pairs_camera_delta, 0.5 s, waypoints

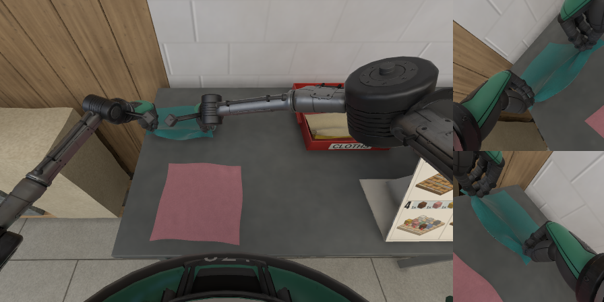R -74 -75 715, 1 53 85, -26 -82 51, 0, tips 14 42 125, 22 50 125, 4 50 126, -13 47 121, -28 49 109. L -251 -80 711, 0 53 85, -24 82 -52, 0, tips 15 -41 124, 21 -54 125, 4 -51 125, -13 -48 122, -28 -49 109. Base. Head 0 54. Camera 621, 0 -58 -82

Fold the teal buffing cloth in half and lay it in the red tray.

R: position x=+1 y=-42 z=-56 rotation rx=+4.1 ry=+0.3 rz=-0.2 grip=+1 thumb thumb_x=+2 thumb_y=+10 thumb_z=-3 index index_x=-1 index_y=-6 index_z=-2 middle middle_x=+1 middle_y=-4 middle_z=-2 ring ring_x=+0 ring_y=+0 ring_z=+0 little little_x=+0 little_y=+0 little_z=+0 | L: position x=-1 y=-39 z=-59 rotation rx=+4.1 ry=-0.5 rz=+0.3 grip=+1 thumb thumb_x=+0 thumb_y=-6 thumb_z=-2 index index_x=-1 index_y=+4 index_z=-1 middle middle_x=+0 middle_y=+1 middle_z=-1 ring ring_x=+0 ring_y=-1 ring_z=+0 | base forward=+0 left=+0 turn_left=+0.0 | head pan=-0.2 tilt=-0.1
